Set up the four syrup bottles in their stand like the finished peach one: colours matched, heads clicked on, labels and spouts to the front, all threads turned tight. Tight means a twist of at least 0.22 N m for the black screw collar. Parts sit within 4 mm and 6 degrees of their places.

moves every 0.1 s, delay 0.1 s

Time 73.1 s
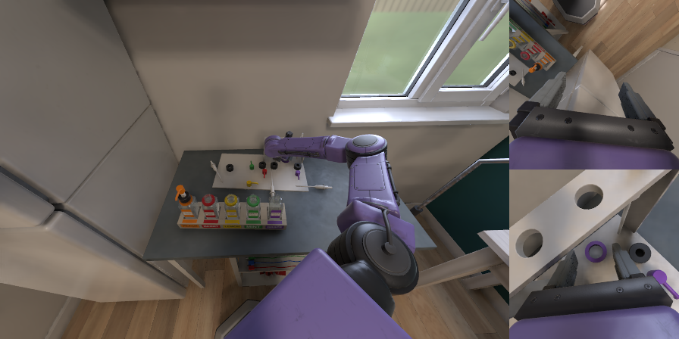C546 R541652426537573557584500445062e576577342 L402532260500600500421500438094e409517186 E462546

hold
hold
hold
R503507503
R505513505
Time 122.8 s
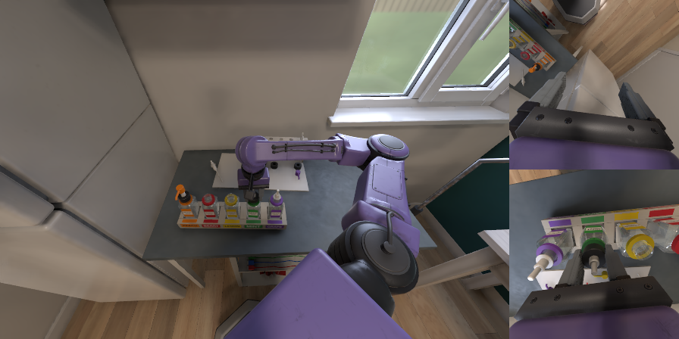C546 R500627340500600500400500502038e584574339 L402532260500600500421500438094e409517186 E462546

R500500500500533500500
hold
hold
hold
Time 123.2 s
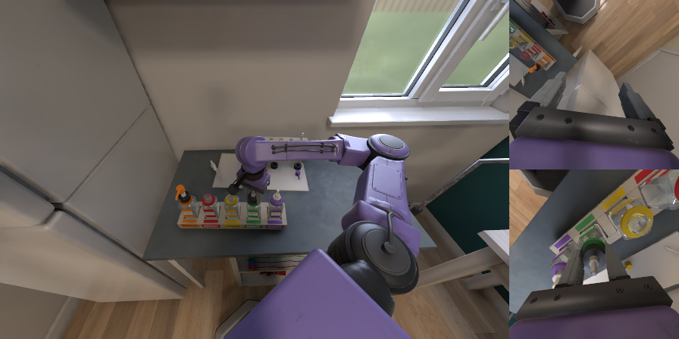C546 R500627340500600500412500547038e584574339 L402532260500600500421500438094e409517186 E462546

hold
R500500500500500500510
R500500500500500500509
hold
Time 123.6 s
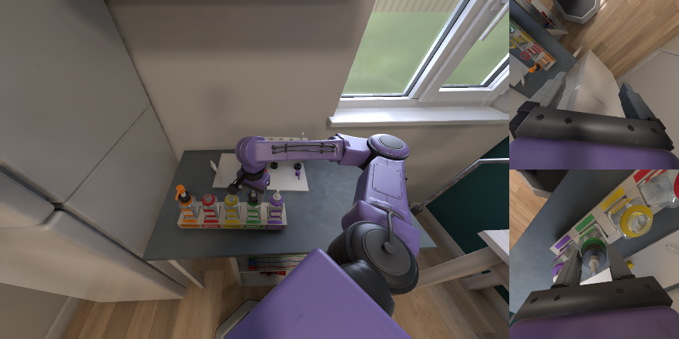C546 R500627340500600500412500547047e584574339 L402532260500600500421500438094e409517186 E462546

hold
R500500500500497500500
R500500500500482500500
R500500500500464500500
R500500500500446500500e501504501
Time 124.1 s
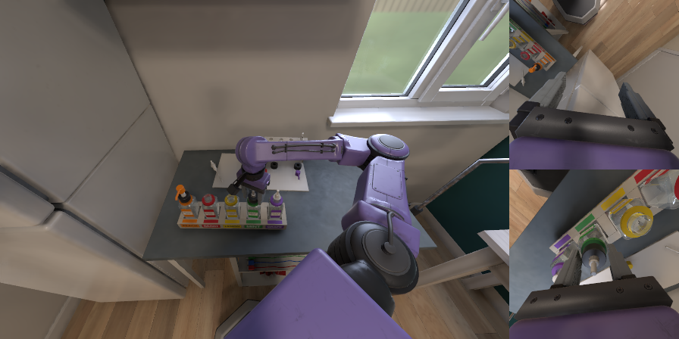C546 R500627340500600500408500539047e584574339 L402532260500600500421500438094e409517186 E462546

R500500499500436500500
R500500500500430500500
R500500500500428500500
R500500500500428500500e500506500 Le500499500
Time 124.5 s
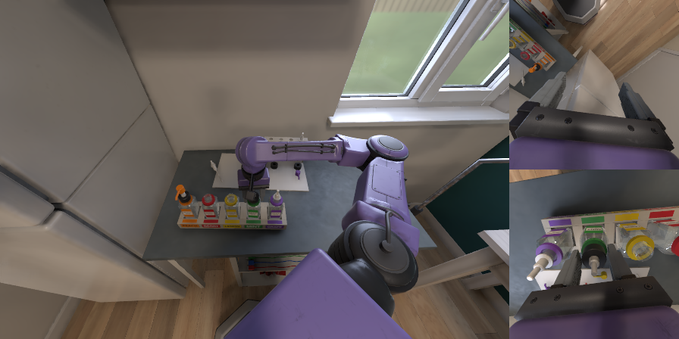C546 R500627340500600500402500480047e584575339 L402532260500600500421500438094e409517186 E462546

R500500500500428500500
R500500500500428500500
R500500500500428500500
R500499500500428500500
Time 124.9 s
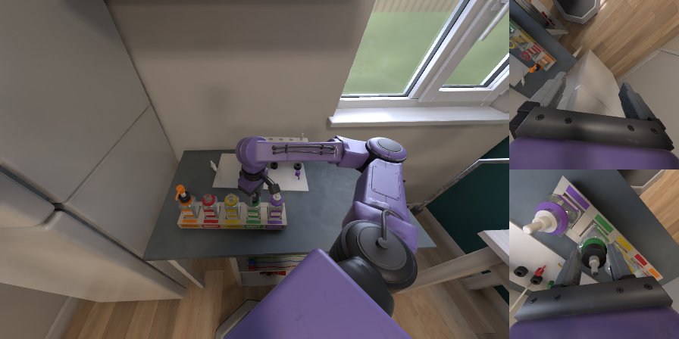C546 R500627340500600500456500410047e584576339 L402532260500600500421500438094e409517186 E462546

R500500499500428500500e499506500 Le500500499
R500500500500427500500
R500500500501427500500
R500500500501428500500
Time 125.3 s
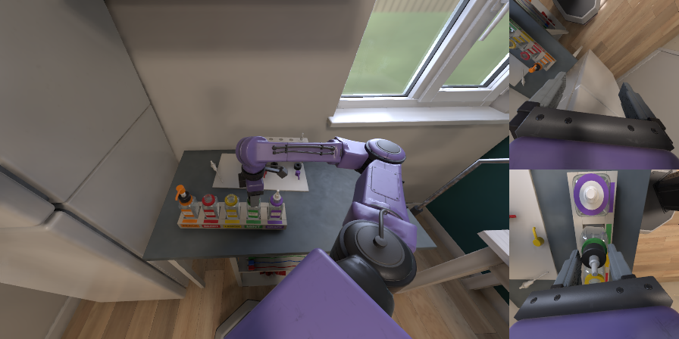C546 R500628340500600500536500407047e584578339 L402532260500600500421500438094e409517186 E462546

R500500500501428500500e498504500
R500500500500428500500
R500500500500428500500
R500500500500428500500e498505500
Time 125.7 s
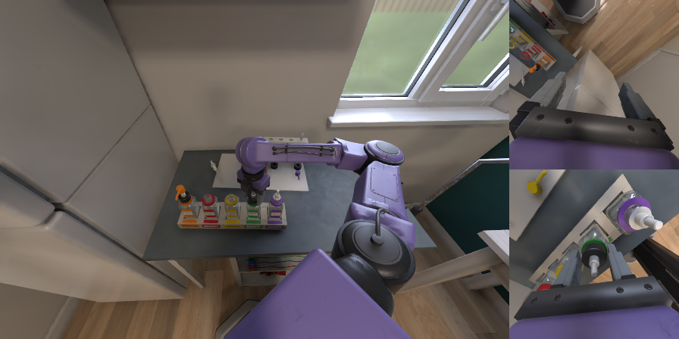C546 R500627340500600500592500462047e584579339 L402532260500600500421500438094e409517186 E462546

R500500500500428500500
R500500499500427500500
R500499500500428500500e498505500
R500499500500428500500
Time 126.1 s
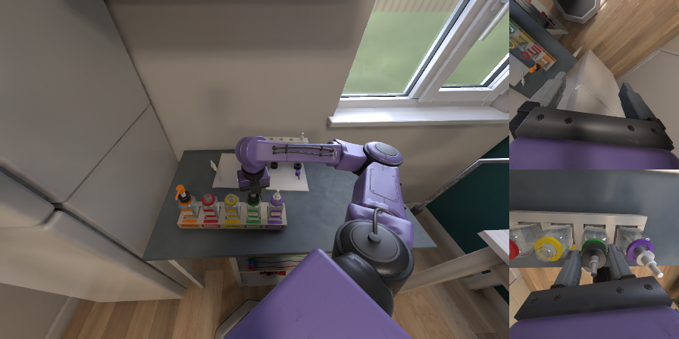C546 R500627340500600500591500541047e584580339 L402532260500600500421500438094e409517186 E462546

R500500500500429500500
R500500500501432500500e498506500
R500500500500439500483
R500500500500458500500
